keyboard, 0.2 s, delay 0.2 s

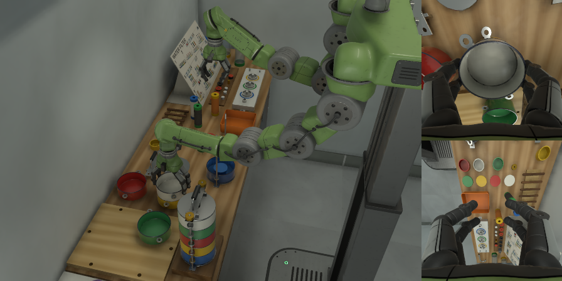R 11 913 1528, 0 100 0, -97 0 23, 48, tips 18 -32 146, 18 32 147, -18 32 146, -18 -31 146. L -156 1141 1142, 0 100 0, 91 0 -41, 105, tips 18 62 147, 18 -59 147, -18 -60 147, -18 62 147. Base. Camera 1224, 0 63 77, 100 1 0

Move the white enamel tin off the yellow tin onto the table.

L> r3 x15
